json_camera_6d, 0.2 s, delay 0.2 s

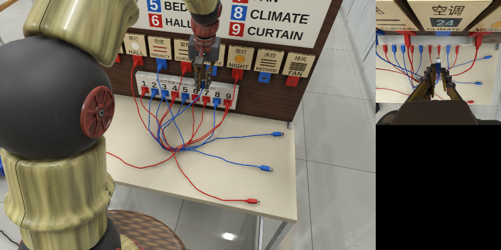R 53 -144 912, 3 58 82, 98 13 -12, 15. Camera 820, -1 -67 -74
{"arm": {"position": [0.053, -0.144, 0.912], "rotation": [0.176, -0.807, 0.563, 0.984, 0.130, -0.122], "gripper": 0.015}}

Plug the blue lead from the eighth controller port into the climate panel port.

{"arm": {"position": [0.076, -0.171, 0.944], "rotation": [0.228, -0.802, 0.552, 0.973, 0.163, -0.164], "gripper": 0.000}}
